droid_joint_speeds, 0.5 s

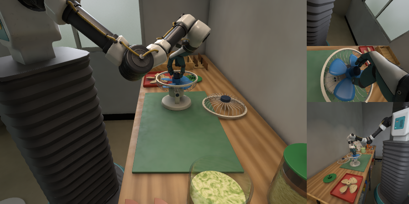R joints 22 39 90 77 -102 -71, 441 -357 178, 1 0 -100, 14 99 0, 40, tips 15 19 124, 24 74 125, 7 75 126, -10 41 66, -21 39 59. Torso joints 433. Base. Camera -258 -802 490, 66 57 -49, 63 -77 -5

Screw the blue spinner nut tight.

[0.00, 0.00, 0.00, 0.00, 0.00, 0.00, 0.69, 0.000, 0.011, 0.000, 0.000, -0.012, 0.000, 0.002, -0.013, 0.000, 0.000, 0.000, 0.000, 0.000, 0.000, 0.000, 0.000, 0.000, 0.000, 0.000]
